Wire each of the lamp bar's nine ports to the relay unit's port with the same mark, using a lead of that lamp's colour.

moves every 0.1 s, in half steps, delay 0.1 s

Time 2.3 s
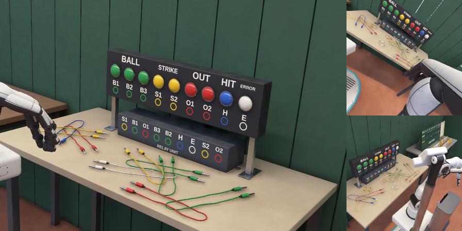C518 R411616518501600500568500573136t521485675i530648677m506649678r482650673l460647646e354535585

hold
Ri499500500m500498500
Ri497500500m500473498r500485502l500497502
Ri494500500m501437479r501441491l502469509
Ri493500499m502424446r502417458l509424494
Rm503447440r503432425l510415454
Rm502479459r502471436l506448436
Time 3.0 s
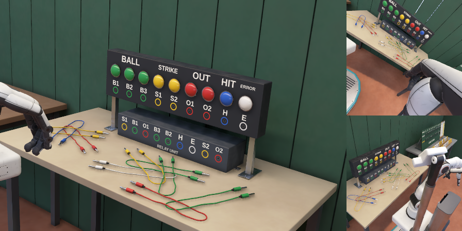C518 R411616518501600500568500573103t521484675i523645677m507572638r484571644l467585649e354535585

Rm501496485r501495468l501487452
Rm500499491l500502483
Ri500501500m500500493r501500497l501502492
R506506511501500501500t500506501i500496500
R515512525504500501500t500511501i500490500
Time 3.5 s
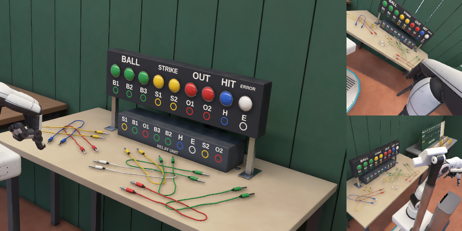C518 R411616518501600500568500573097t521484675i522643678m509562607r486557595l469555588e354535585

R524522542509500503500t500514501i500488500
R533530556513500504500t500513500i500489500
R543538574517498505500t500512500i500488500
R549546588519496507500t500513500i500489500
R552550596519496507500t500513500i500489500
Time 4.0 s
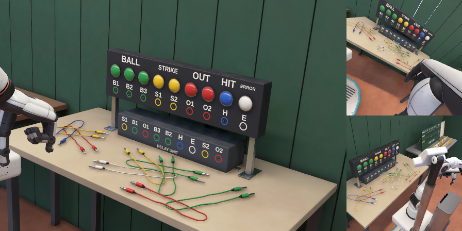C518 R418622531497600509568495573069t522504677i522626678m509562605r486557594l470556585e357535586

R552548599518498504500t500511500i500488494
R549546599517498502500t500509498i499488488
R548546601516498504500t500509492i501489481
R546546602514498505500t500510484i502490485
R545546604513500504500t500506487i502490491
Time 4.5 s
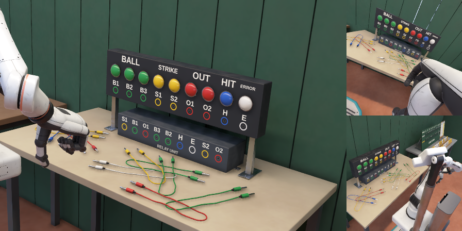C518 R433637562489596526566487574037t522524671i522603661m509562605r486557594l470556585e364536589

R542544604513500501500t500504491i501490498
R541544605511500503500t502507492i501494499
R539544607510502501500t502512494i500495500
R538544605510502501500
R538544608509504503500t501507499i500497500
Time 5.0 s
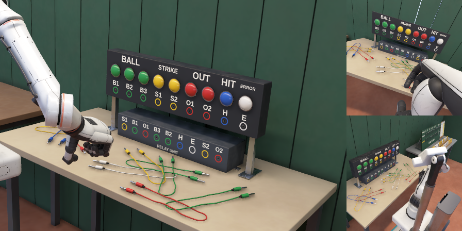C518 R443648588484592535566484573020t523535656i524592656m509562605r486557594l470556585e370537591

R535542608507506501500
R532540608506506503500
R531542610506506503500t500502500
R531540610504508501500
R530540611503512503500t500499499i501497499
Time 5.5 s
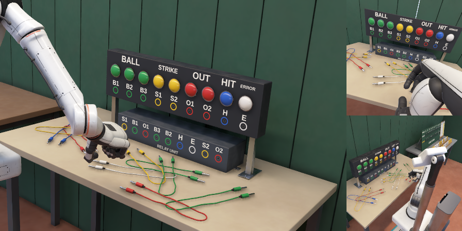C518 R453659618480589541569483571012t524543655i525590657m509562605r486557594l470556585e379539597

R527540611502512504500t500503498i501493498m500500497r499501497l500500497
R525540613502514504500t500501500i499500500m500500501r499500500l500500499
R525538613502516504500i499502501r500500501l500500501
R523538613500516506500t500499501
R521536611499518504500i500501500
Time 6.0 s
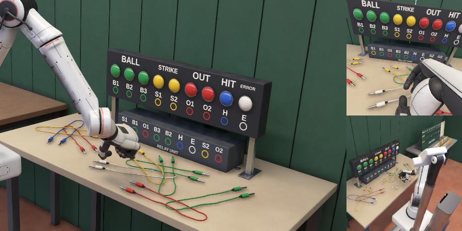C518 R460670650477587545576487563009t524544654i525588656m509561605r486557593l470556584e388542607

R520536613499520504500
R516536611497520506500
R513534611497520506500
R511528602497520506500
R509524583496520504500
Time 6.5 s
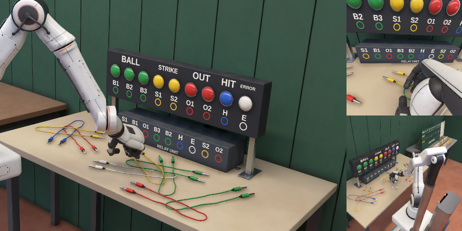C518 R465680681477586546586496551010t524544654i525589656m509562606r486557594l470556585e394546621

R507516565497516503500
R504512548499512501500
R505504527
R502502510
hold
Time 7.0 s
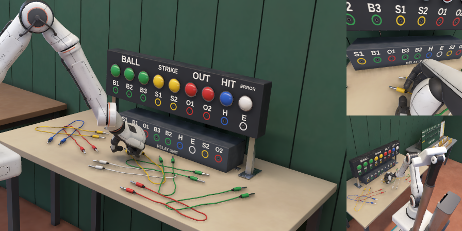C518 R466685697479586547592501540010t524544654i525589656m509562606r486557594l470556585e395548631

hold
R501500501
R509504511
R515510519
R513518515
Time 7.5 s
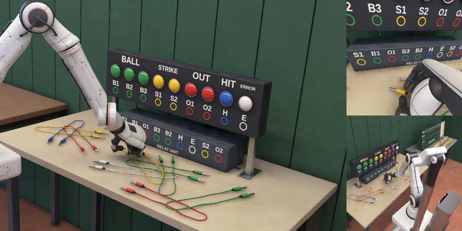C518 R467685699479586547592500540010t524544654i525589656m509562606r486557594l470556585e395549631

R509522508
R501522501
R500516500
R499514499
R500508500
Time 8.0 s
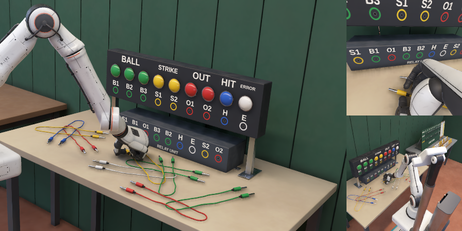C518 R469690701479586547592500540010t524544654i525589656m509562606r486557594l470556585e399553634

hold
hold
R490508496t499503501i499499501
R481510493t500503500i500499500m500500499l501500499
R476510491t500508497i501492497m500500496r500500497l501500497
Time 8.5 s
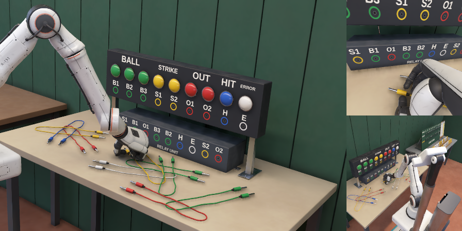C518 R469690701480586548592499540007t525546654i525588656m509562606r486557594l470556585e399552633

R474512489t501512495i502487495m500499495r500500496l501500496
R474514489t501512495i502487495m500500495r500500496
R476512491t500508498i501491498m500500495r500500496l501501496
R481514493499500501500t500506499i501493499m500500495r500500496
Rt499504499i501494499m500500496r500500496l501501497
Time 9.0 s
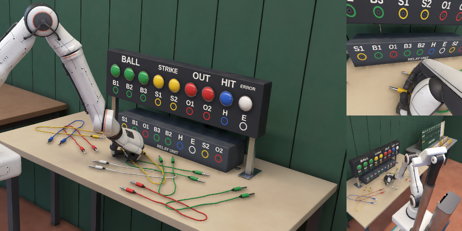C518 R464691699480586548592499540000t526554651i526582653m509561599r486557589l470556580e398551633

R490514496t499503500i501495500m500500496r500501496l500501497
Rt499501501i500497501m500500496r499501496l500501497
R493512499t499500501i500498501
R501502501t498498501i499500501m500500501r500500501l501499501
R511494505t498494502i499504502m500500508r500499503l501497504
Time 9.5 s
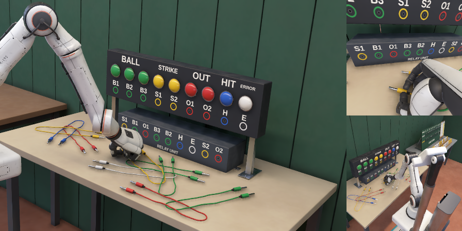C518 R464691698480586548592499539000t526553653i526582654m509561592r486558583l470558575e397551633

R511500505499500501500t499492502i499507502m500502511r500500508l501498508
R506510503t499493501i499506501m500501510r500500507l500499507
R499516499
R496516499t499496501i499504501r500500503l500500502
R496516499t499496502i499505503
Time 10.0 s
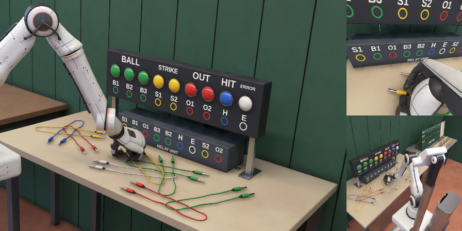C518 R466690699480586547592500539006t525546653i526586655m509562604r486557592l470555584e398552633

Rt499495502i499506503
Rt498495503i498507504
hold
Rt498500503i498503504
Rt499504502i500499503
R494518497i500498502
Rt499504501i500496501
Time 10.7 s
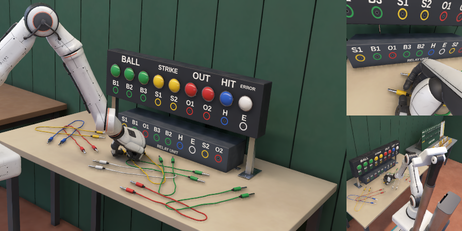C518 R466690699480586547592500539004t526548654i526585656m509562605r486557593l470555584e398552633

R493520499t499503500i500496501
Rt498503500i500496501
Ri500496501
Rt498498500
Rt499501500i500499500
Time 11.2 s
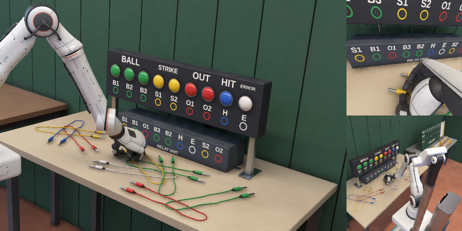C518 R467690699480586547592499539001t526550654i526581656m509562605r486557593l470555584e398552633

Rt499508497i501494497m500500497r499501497l500501497
R490518499t500514494i502489494m500499495r500500496l501501496
R493510499t500515494i502488494r500500496
R494500500i502488495m500500495r500500496l501501496
R496484499m500500495r500500496
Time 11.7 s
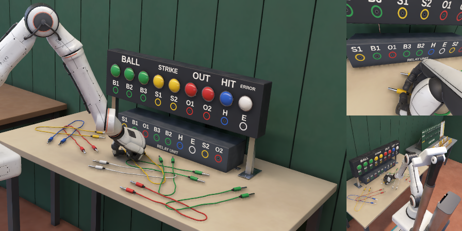C518 R466691699480586547592500539000t526552653i526580654m509561599r486557588l470556580e398551633

R497468500i502487494m500500496r500501496l501501497
R500466500i502488494m500500496r500501496l500501497
R499476499t501511495i502489495m500500496r500501496l500501497
R500488500t501510496i502490496m500500496r499501496l500501497
R500496500t500506498i501494498m500501496r499501496l500501497
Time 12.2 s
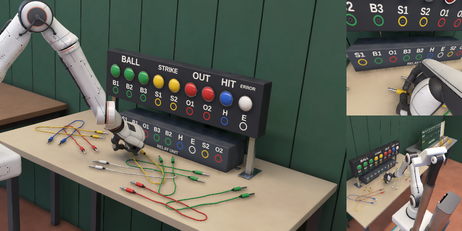C518 R465684699480586547592500539000t526552654i527580655m509561593r486558583l470558575e394548632

Ri500495498r499501497
Rt500506497m500502498r500502498l500501498
R498500496501498501500m500502499
R491496483500496500500
R481492468501492499500
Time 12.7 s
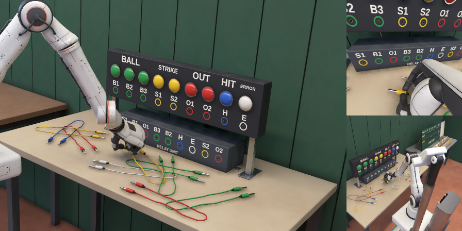C518 R465684698479586547591501540000t525551654i526580656m509564589r486560579l469560572e394548631

R470490447503486497500
R460490429503480497500t501507497i501494497r499501500
R448490412501476499500t501509496i501492496
R440496401499472501500t501511495i502491495
R435500397499470501500t501512494i502489494
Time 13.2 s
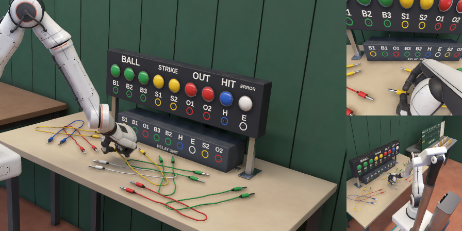C518 R453681677473586543582497557000t525552654i526580656m509564589r485561579l469560572e389543620

R429502397499470501500t502514493i503488493
R428504401499470504500t502515493i503487493
R434508407497472506500t502515492
R449520426499478507500t502516492i502485492
R462530450502484507500
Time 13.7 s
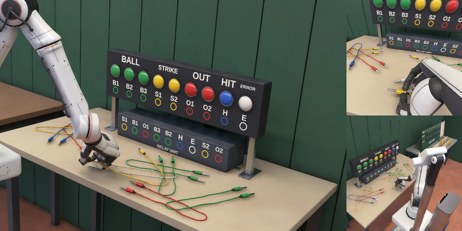C518 R436682653465587535568498573000t526552654i528579656m509564589r485561579l469560572e387541610

R481538476500490506500
R494536492
R499524499t502515493i500487493
Rt502516492i500486492
Rt501512494i499490495
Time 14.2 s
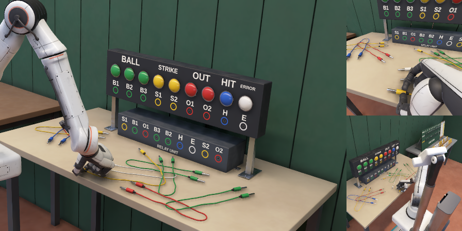C518 R433689648460586533563500577000t526552655i529579656m509564589r485561579l469560572e394546605

Rt501507496i499494497m500500499r500501499
hold
R499502501t501505498i501496498m499500500
R499506501t500501500i500499500m500500501r500499500
R500508500t500499500i501500500
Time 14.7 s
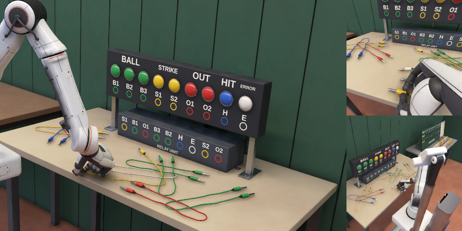C518 R432690648460586533563500577000t526551655i526580656m509564588r486561579l469560572e394546606

R500506500t500499500i500501500
Rt500498499i500502499
Ri500502499
Rt500493500i499507500m500499504r500499502l500499502
Rt500495501i499507501m500499508r500499505l501497507
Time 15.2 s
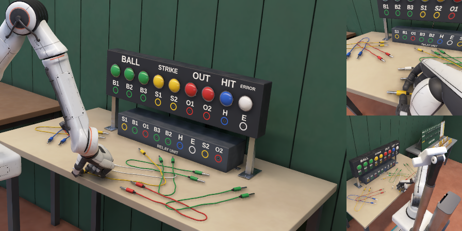C518 R433690648460586533563500577004t525549654i527583655m509564589r486560579l469560572e395547606

Rt499496501m500499508r500498510l501498505
Rt499499500i499502500m499500509l501498508
Rm499499508r500500505
Rm500499506r500500503l501499506
Rm500500503r500500503l500500502
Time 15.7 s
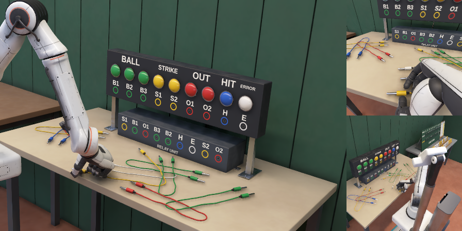C518 R433690648460586533563500577011t525543655i525590656m509562603r486558590l469556582e394546606

Rm500500502r500500503l501500502
R500490500t499495500i499505500r500499502
R500472500t499490500i499510500
R506460506499500501500r500499501
R517456517499500504500
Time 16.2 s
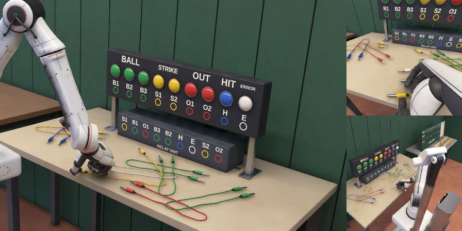C518 R433686648460586532563500577022t524536655i524597656m509562605r486557593l470556585e392545606

R541468539500500506500
R570486563500504506500
R586500581502506504500
R587504586501508501500
R588502587501508499500
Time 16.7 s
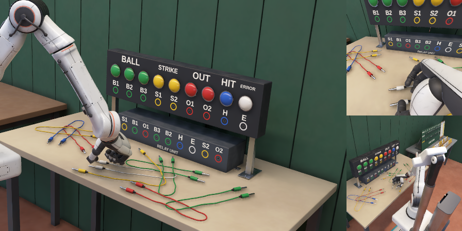C518 R451681666457584533566504575026t523534655i524600656m509562606r486557594l470556585e397548615

R588502587501508496500
R587502588503510494500
R581504588501510493500
R573504580501510493500
R563506568501510493500
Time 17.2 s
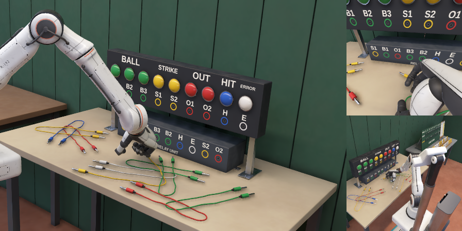C518 R472681688460584536570503572026t523534655i524600656m509562606r486557594l470556585e405555624

R549506553501508493500
R533506537500506494500
R520504522500506494500
R509500508
hold
